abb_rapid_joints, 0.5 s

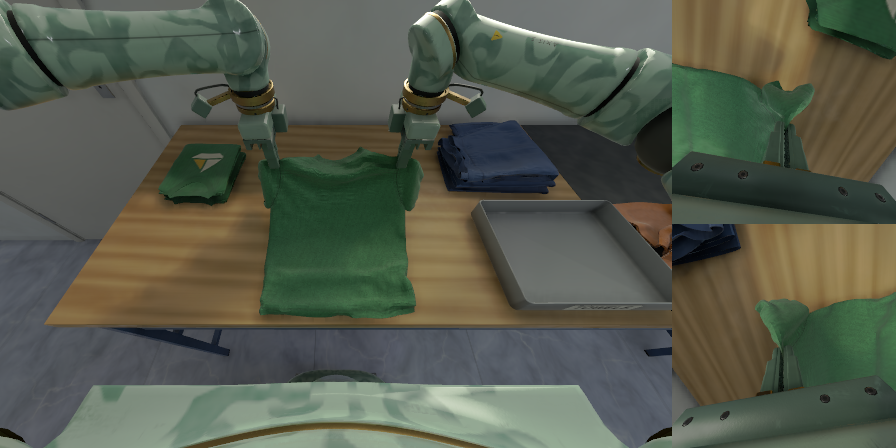R joints 102 30 -87 89 -127 113 113, 546 -141 153, 5 1 -100, -100 2 -5, 3. L joints 113 28 -104 88 131 -98 0, 546 132 152, 4 -1 -100, 100 4 4, 3. Torso joints 287. Base. Head 0 55. Camera 159 0 471, 57 0 -82, 0 -100 0
T_ROB_R: MoveAbsJ [101.9,30.3,-87.0,89.3,-127.0,112.8,113.2], vmax, fine, tool0;
T_ROB_R: g_MoveTo 2.6;
T_ROB_L: MoveAbsJ [113.2,27.9,-103.6,88.2,130.7,-98.2,0.5], vmax, fine, tool0;
T_ROB_L: g_MoveTo 3.2;
Set_torso [286.8];
Set_base [0.0,0.0,0.0];
Set_head [0.0,55.0];

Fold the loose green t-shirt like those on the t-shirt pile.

T_ROB_R: MoveAbsJ [104.6,31.0,-86.7,90.7,-125.9,115.0,111.8], vmax, fine, tool0;
T_ROB_R: g_MoveTo 1.8;
T_ROB_L: MoveAbsJ [115.6,28.6,-102.7,89.7,132.9,-100.4,0.1], vmax, fine, tool0;
T_ROB_L: g_MoveTo 1.6;
Set_base [0.1,0.0,0.0];
